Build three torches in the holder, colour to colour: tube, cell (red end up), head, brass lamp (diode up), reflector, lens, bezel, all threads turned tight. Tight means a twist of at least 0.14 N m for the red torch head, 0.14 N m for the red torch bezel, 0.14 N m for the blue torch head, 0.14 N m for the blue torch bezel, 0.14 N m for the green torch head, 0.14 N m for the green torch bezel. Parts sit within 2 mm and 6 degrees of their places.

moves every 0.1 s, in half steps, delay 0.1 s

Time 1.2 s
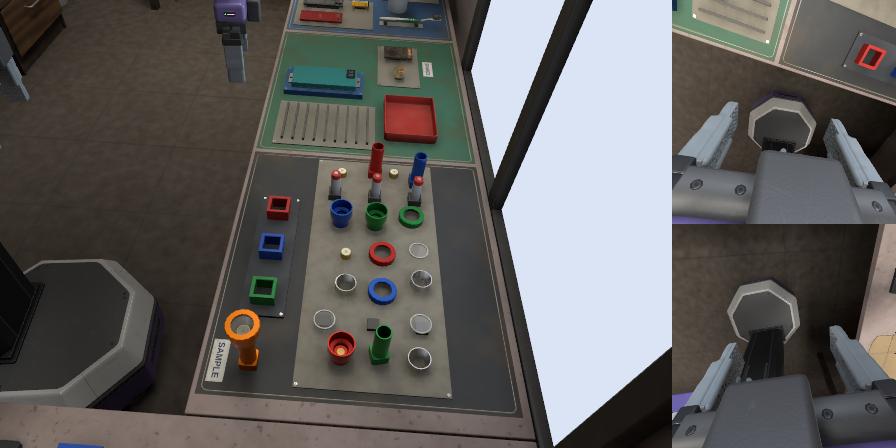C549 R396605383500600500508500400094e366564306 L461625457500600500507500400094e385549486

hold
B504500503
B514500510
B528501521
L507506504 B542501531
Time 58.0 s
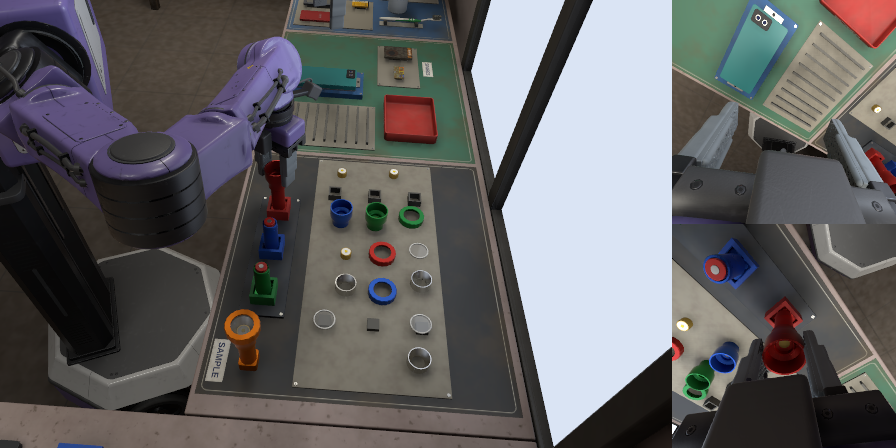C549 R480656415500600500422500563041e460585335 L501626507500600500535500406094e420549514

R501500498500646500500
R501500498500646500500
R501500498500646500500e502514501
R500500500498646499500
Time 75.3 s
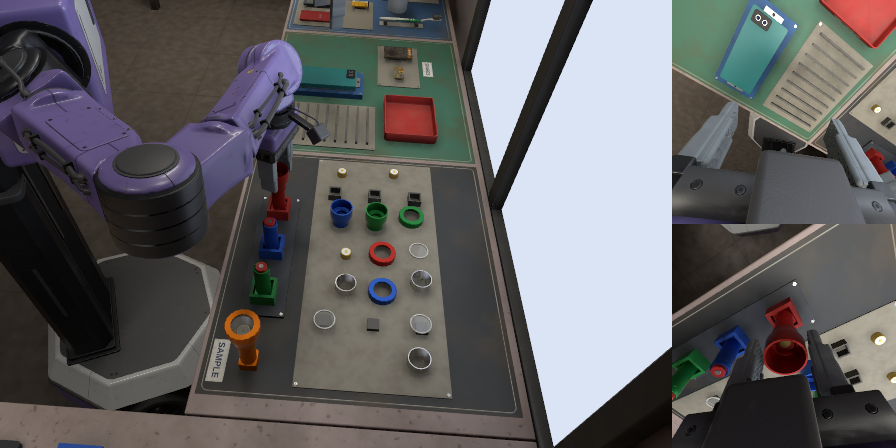C549 R480657415500600500527500596049e461587335 L501625507500600500535500406094e420549514

R500498500500404500500
R500500500500448500500
hold
hold
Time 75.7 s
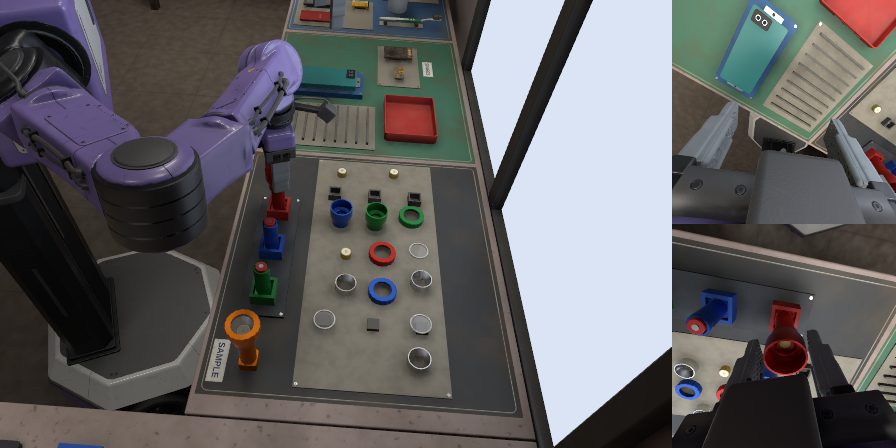C549 R480657415500600500467500594049e461586335 L501626507500600500535500406094e420549514

hold
hold
R500500500500536500488
R500500500500572500500
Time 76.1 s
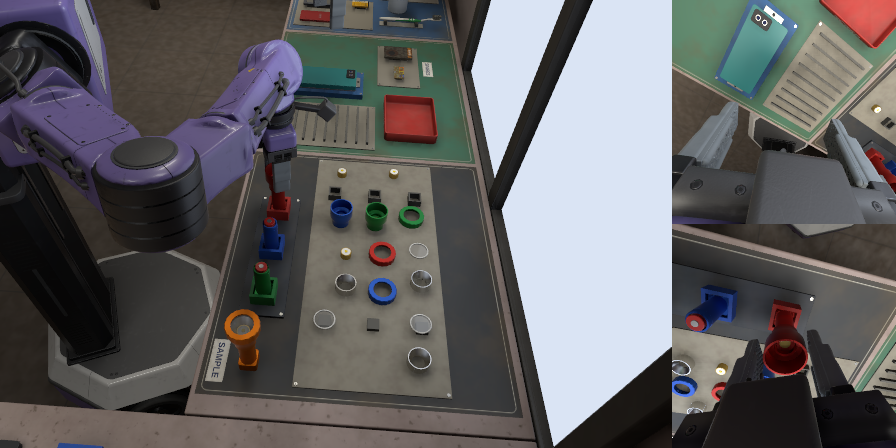C549 R480657415500600500466500594046e461586335 L501626507500600500535500406094e420549514

R500500500500600500493
R500500500500610500500e502514501
R499500502500612500500
R500500500501614498504
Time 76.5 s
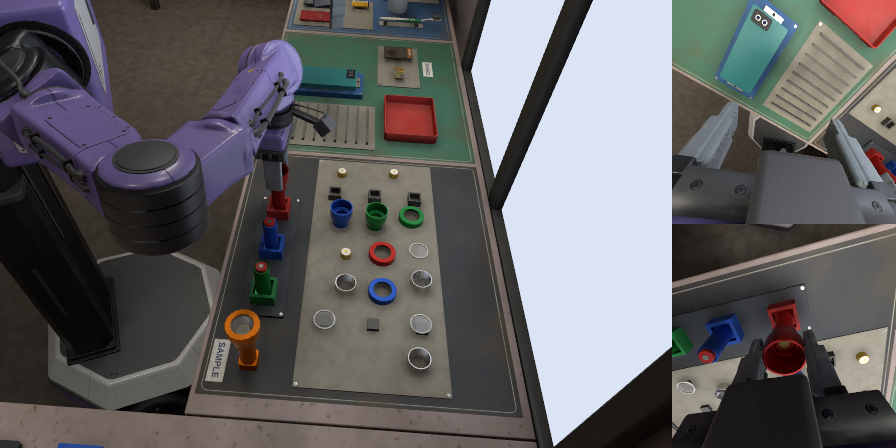C549 R480657415500600500519500598041e461587335 L501625507500600500535500406094e420549514

R500500500501614498500
R500500500501612498500
R500500500500608500500
R500500500500600500500
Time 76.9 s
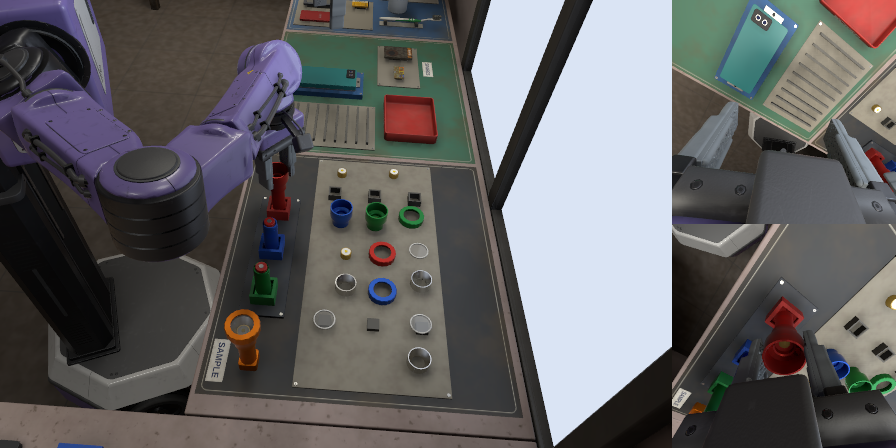C549 R480657415500600500574500568041e461588335 L501625507500600500535500406094e420548514

R500500500500582500500
R500500500501562498500
R500500500501538498500
hold
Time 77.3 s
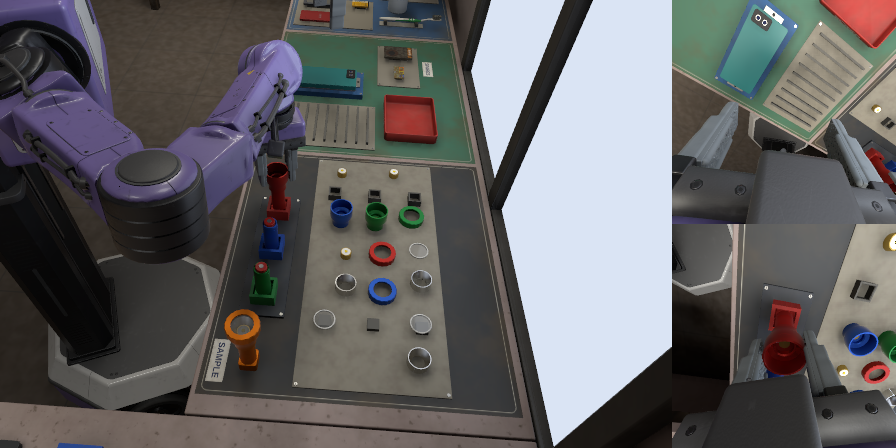C549 R480657415500600500596500529041e461589334 L501626507500600500535500406094e420548514

hold
hold
hold
R502500501498502499517
hold
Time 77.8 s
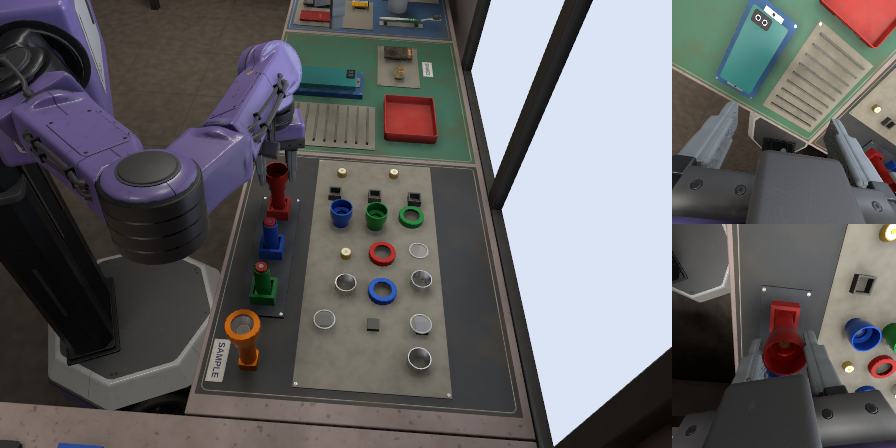C549 R480657415500600500597500524041e461589334 L501625507500600500535500406094e420548514

hold
hold
R500496500
R498478499
